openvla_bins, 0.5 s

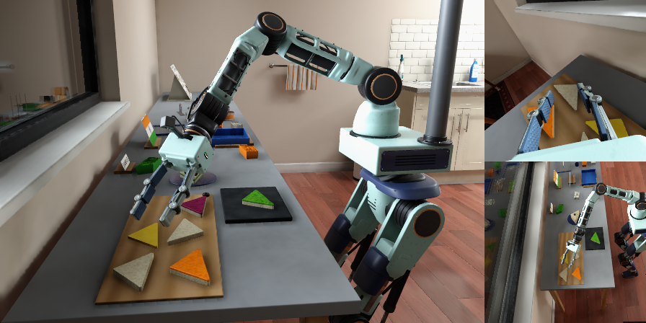R -175 99 831, -37 77 -52, -89 -13 43, 59. Base. Camera 1270, 0 -96 -27

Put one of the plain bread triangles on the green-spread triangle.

129 147 149 117 108 128 108 128 128 128
